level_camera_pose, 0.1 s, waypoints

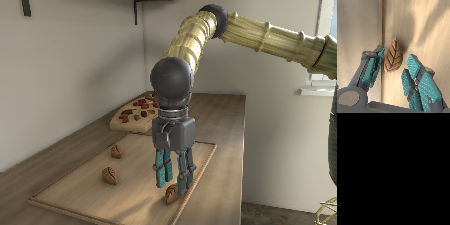R 7 312 511, 1 100 0, -82 1 57, 43. Base. Camera 362, -1 29 96, 100 2 0
R502578378501600500418501557043 B500500500

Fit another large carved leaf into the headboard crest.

R502581378500600500418500558043
